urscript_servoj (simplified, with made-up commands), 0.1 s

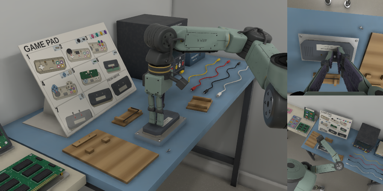R joints 63 97 -74 130 -74 98 -118, 578 14 53, 0 0 -100, -12 99 0, 11. Torso joints 569. Base. Camera 152 703 487, 52 -75 -41, -82 -57 0
servoj([1.1070, 1.6847, -1.2879, 2.2653, -1.2997, 1.7094, -2.0636])
rq_move(232)
set_torso([0.569])
set_base([0.000, 0.000, 0.0000])

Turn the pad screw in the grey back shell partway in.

servoj([1.1229, 1.7243, -1.3040, 2.2639, -1.2831, 1.6725, -2.3018])
rq_move(255)
set_base([0.000, 0.000, 0.0003])
